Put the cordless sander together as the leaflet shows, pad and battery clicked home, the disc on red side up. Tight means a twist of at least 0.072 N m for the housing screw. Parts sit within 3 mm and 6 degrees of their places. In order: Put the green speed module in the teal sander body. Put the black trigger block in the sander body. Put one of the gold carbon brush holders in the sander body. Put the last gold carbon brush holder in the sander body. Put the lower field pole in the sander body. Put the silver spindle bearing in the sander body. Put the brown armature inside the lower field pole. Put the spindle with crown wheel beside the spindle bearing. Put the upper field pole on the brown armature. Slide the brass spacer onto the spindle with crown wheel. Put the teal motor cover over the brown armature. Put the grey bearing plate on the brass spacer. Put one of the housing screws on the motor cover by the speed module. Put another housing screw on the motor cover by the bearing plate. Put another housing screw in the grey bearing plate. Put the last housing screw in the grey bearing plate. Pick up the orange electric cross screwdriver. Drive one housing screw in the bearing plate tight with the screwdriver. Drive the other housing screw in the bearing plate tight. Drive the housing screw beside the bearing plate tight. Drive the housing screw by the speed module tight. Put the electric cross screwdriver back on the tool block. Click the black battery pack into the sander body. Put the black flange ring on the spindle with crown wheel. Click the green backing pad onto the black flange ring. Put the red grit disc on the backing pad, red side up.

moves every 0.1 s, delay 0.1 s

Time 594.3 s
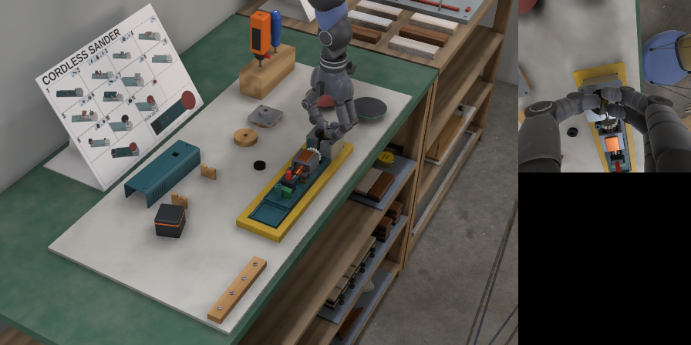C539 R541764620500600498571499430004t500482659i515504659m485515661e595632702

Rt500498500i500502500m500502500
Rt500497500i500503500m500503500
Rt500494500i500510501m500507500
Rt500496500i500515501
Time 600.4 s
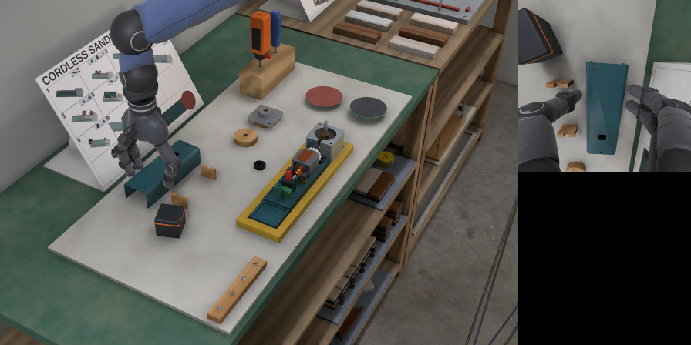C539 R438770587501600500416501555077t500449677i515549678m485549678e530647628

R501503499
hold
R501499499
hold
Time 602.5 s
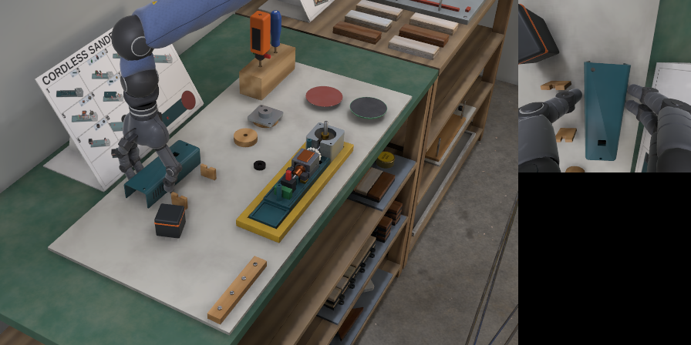C539 R438773587501600500416501555074t500451676i515548677m485548678e531648628

Rt500506494i500494493m500494493
Rt500506492i500495492m500495492
Rt500504495i500497495m500497495
Rt500509500i500495502m500494502
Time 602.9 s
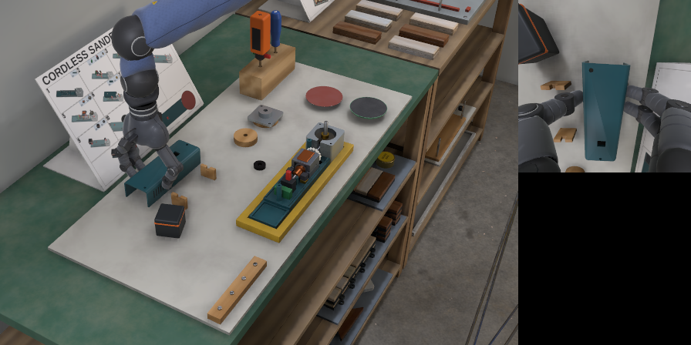C539 R438773587501600500416501555064t500455669i515542670m485542670e531648628

Rt500518499i500488502m500487502
Rt500526496i500481499m500481499
Ri500480496m500480496
Rt500525491i500480494m500480494
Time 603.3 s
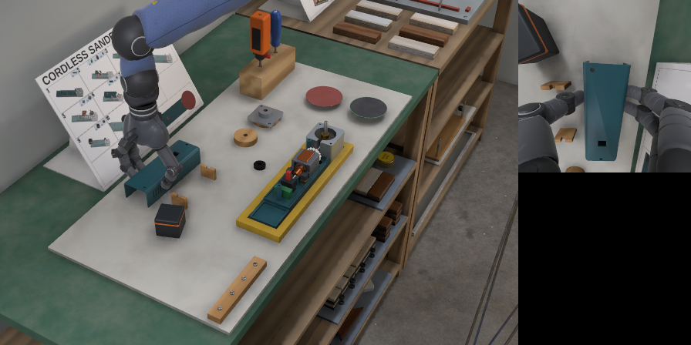C539 R438773587501600500416501555062t500458671i515542673m485542673e531648628

hold
hold
R501497499
R501495499
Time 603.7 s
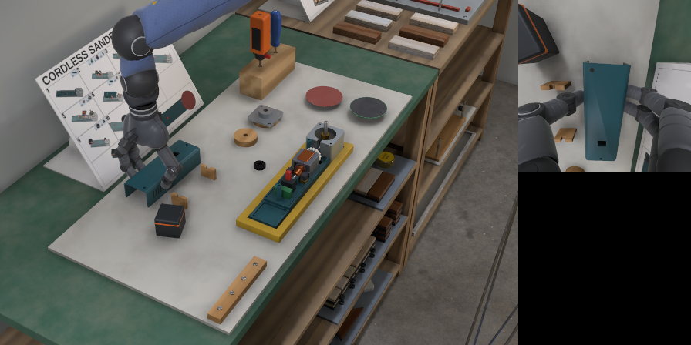C539 R438773587501600500416501555061t500458670i515542672m485542672e531648628

R501492499
R501491498
R501493499
hold
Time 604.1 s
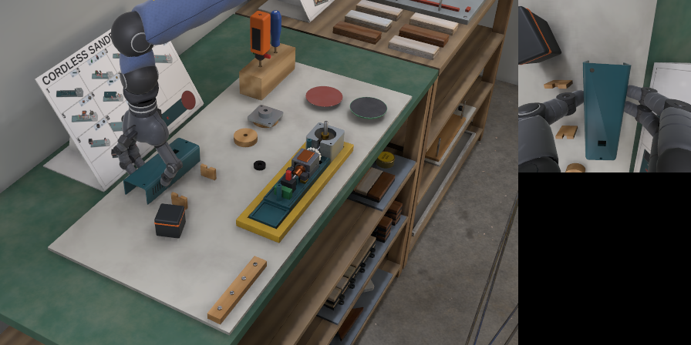C539 R437770587500600500416501555061t500458670i515542672m485542672e531647629

hold
hold
R503484498
R506469499500498500500e501484510
R515455501500491500500e505474523
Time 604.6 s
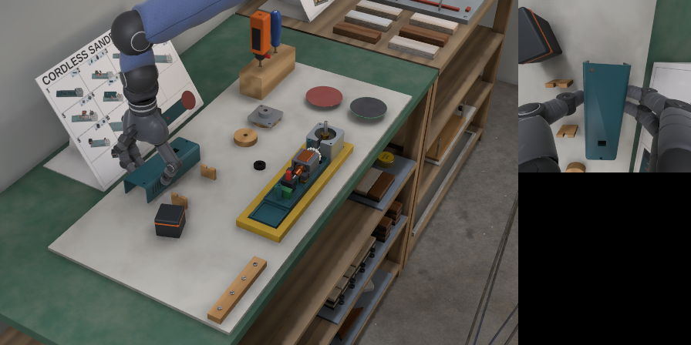C539 R438769587501600500416501555061t500458670i515542672m485542672e531646630

R527452503500482500500e508470532
R536461503500473500500e511474534
R540477503500466499500e511473529
R541490503501463499500e510472524
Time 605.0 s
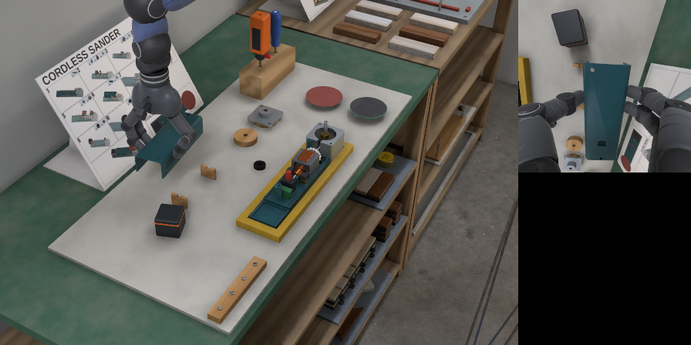C539 R449750588499600500404499528061t500458670i515542672m485542672e537631647

R538496503501463499500e509477520
R537499503500463498500e512485520
R535499504500462499500e511490519
R533498504500463499500e510489516
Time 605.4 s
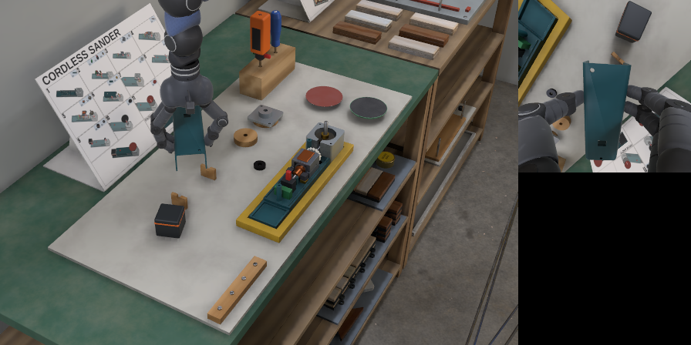C539 R464749590499600500403499475061t500458670i515542672m485542672e542622657

R533499503500463499500e510491515
R532498503500463500500e510489515
R532499502500463500500e513497517
R531498502501464500500e514499517
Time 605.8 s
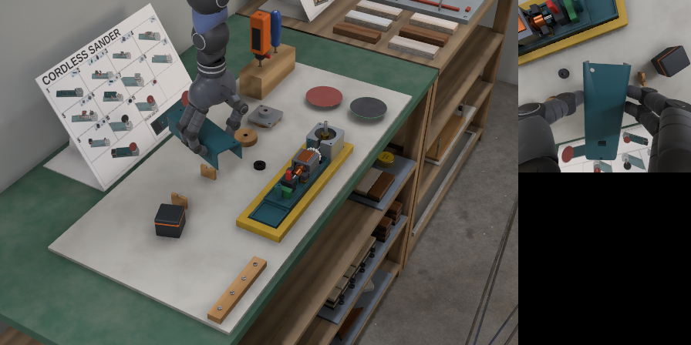C539 R477749592499600500430499428061t500458670i515542672m485542672e547618664

R531499502501463500500e511497514
R531499503501463500500e510493513
R531498503500463499500e511491513
R532498503500463499500e511491514
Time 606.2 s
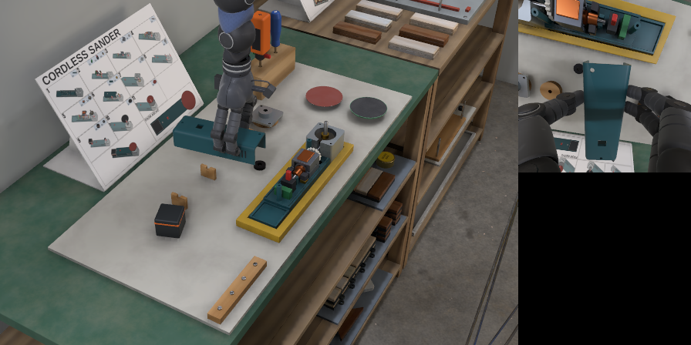C539 R490749593498600500477500403061t500458670i515542672m485542672e552615671

R532499503500463500500e512491513
R533499502500464500500
R534498503500464500500
R535498503500464500500
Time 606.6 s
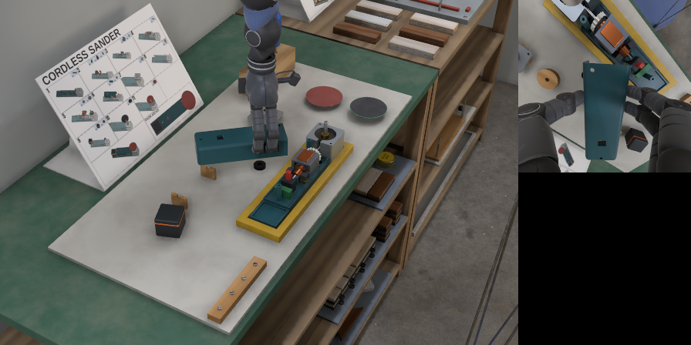C539 R502749595498600499523500403061t500458670i515542672m485542672e556612675

R539499504500463500500e515492514
R542499504500463500500
R543500504500465500500
R534503503500474499500
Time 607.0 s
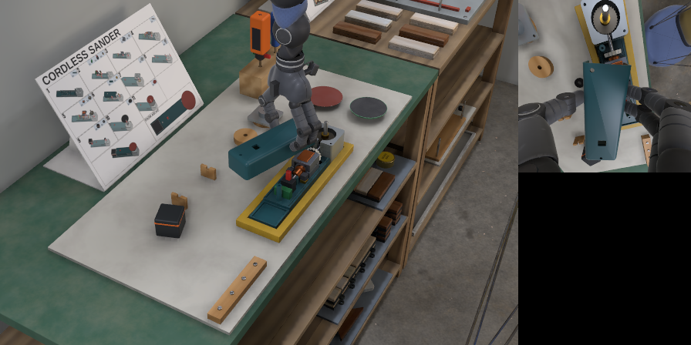C539 R519749597498600498574500432061t500458670i515542672m485542672e564608682

R523506501500484499500
R510504500500493500500
hold
hold
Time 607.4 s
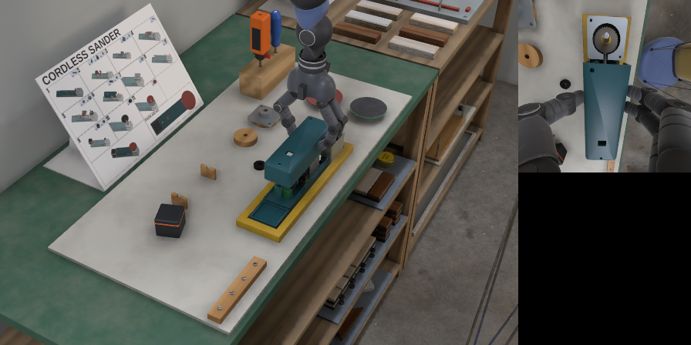C539 R527751598499600498586500449061t500458670i515542672m485542672e566609684

R501499498
hold
hold
R500500498
R499502498
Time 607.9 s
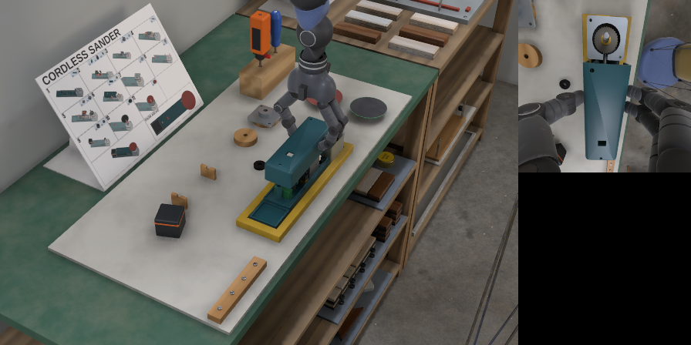C539 R527752598499600498586500449061t500458670i515542672m485542672e566609684

R499506498e498504498
R500509499e500506501
R501511499499500501500e503509503
R502510500
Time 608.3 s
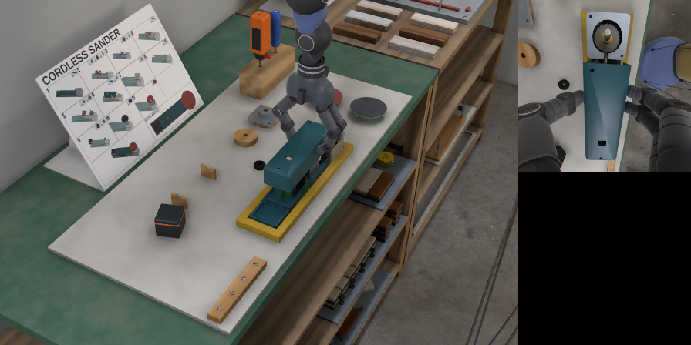C539 R527755598499600498586499449061t500458670i515542672m485542672e565611683

R503513500499500501500
R500509499
R501511499
R500510499
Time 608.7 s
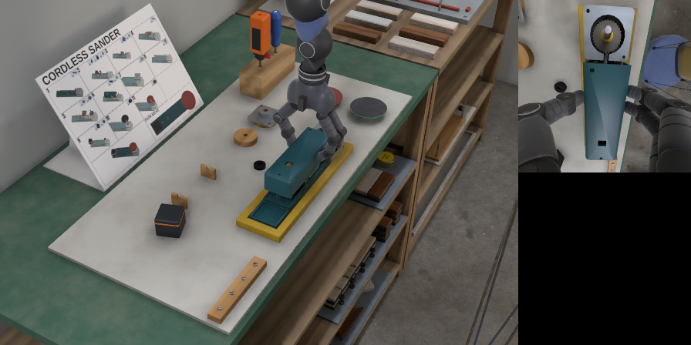C539 R527760598498600497586500449061t500458670i515542672m485542672e565615684

R501506498
R501501498
hold
hold
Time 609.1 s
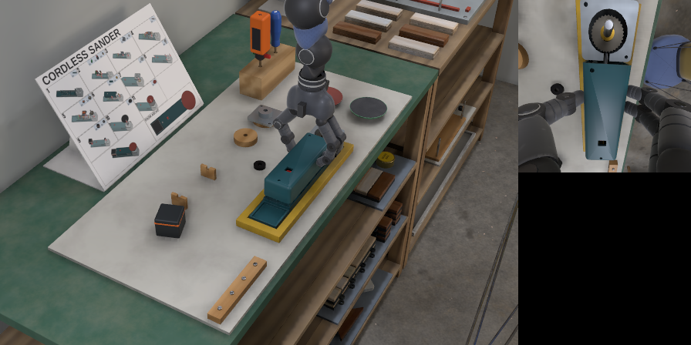C539 R527763598498600497586500449061t500458670i515542672m485542672e565617683

hold
R500500500
R500501500499499500500
R501501499
R501501499
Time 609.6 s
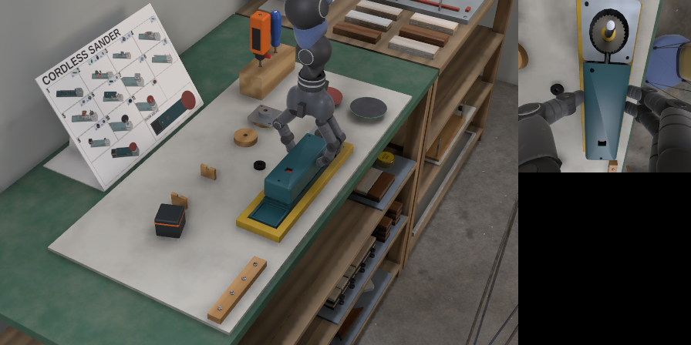C539 R527764598499600496586499450061t500458670i515542672m485542672e565617684

R501501499
hold
R500500499
R500501499501500500500t500524493m500480494
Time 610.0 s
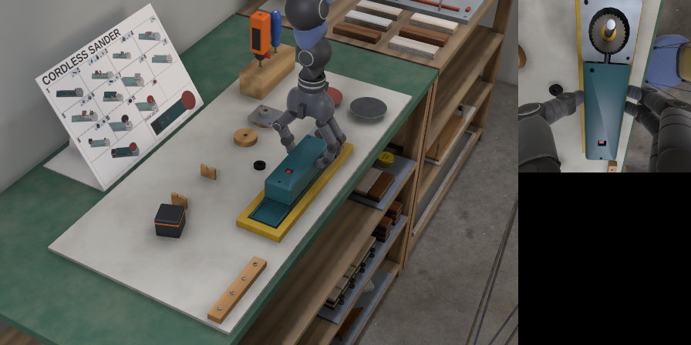C539 R527765598498600496587499450061t500458670i515542672m485542672e566618684

hold
R501500499501500499500
R501500500501500499500
hold
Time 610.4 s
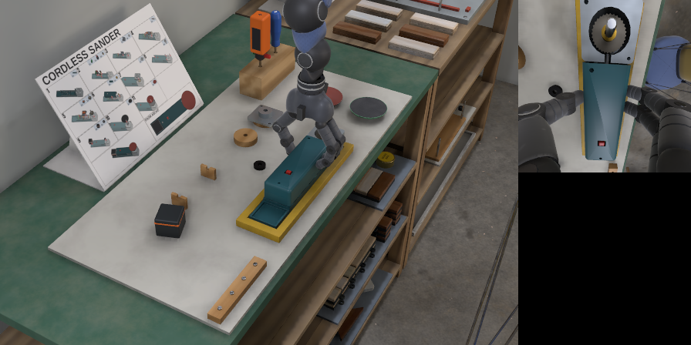C539 R527765598500600497587499450061t500457671i515541672m485541672e565618683

R501499499501500500500
hold
R501498499
hold
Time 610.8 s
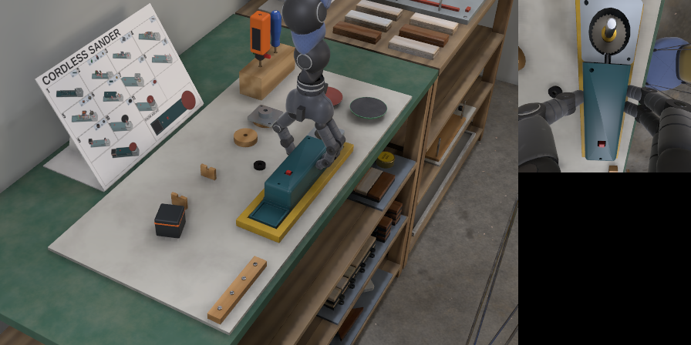C539 R527766599500600498586499450061t500457671i515541672m485541672e564618682

hold
R500498498
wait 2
R501499498
hold
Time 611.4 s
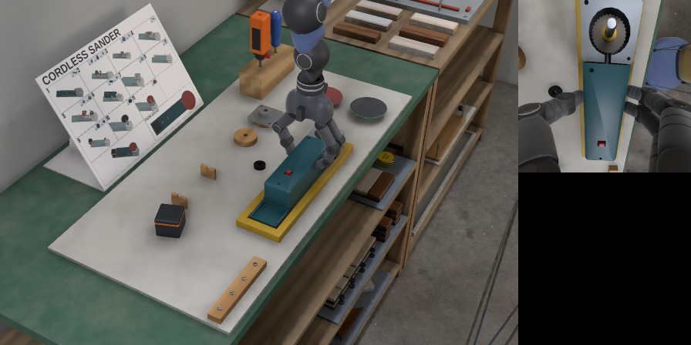C539 R527766598500600498586499450061t500457671i515541672m485541672e563618682

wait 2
Rt500519494i500486497m500485496
Rt500507498i500495499m500495499
Rt500499501i500501501m500501501
Rt500498504i500502504m500502504
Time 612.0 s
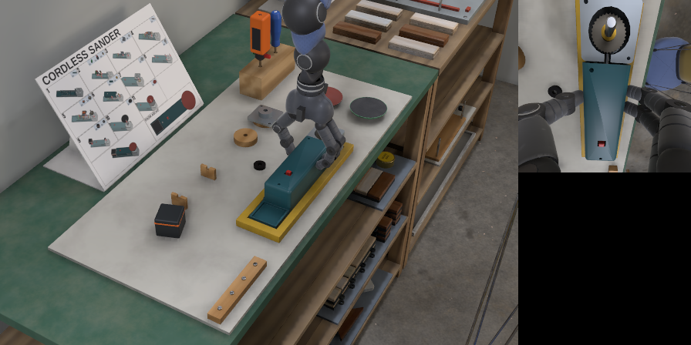C539 R527766598500600498587499450063t500456671i515542672m485542672e563618682

Rt500497506i500502506m500503506
Rt500497505i500503505m500503505
Rt500495503i500505503m500505503
Rt500496501m500504501
